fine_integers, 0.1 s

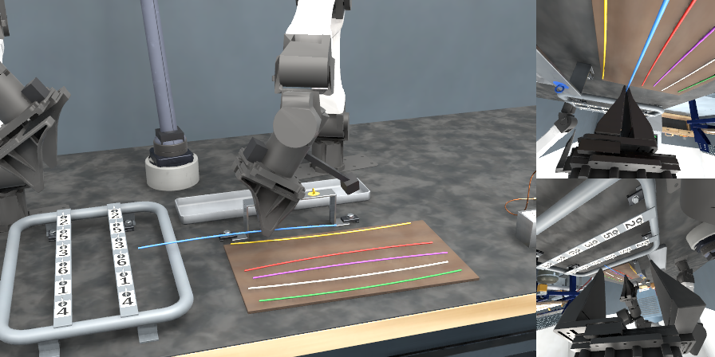R 197 -242 983, 14 56 -81, -94 34 7, 75. L 350 58 899, -10 -52 -85, 99 -15 -2, 2. Camera 1214 -282 1377, -86 34 -39, 37 93 -2
19670,-24213,98323,-14767,21692,5575,7500,35007,5761,89906,20571,17873,-6143,184

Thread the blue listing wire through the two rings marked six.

19659,-24217,98299,-14751,21707,5588,7500,35159,4958,89792,20595,17861,-6142,28
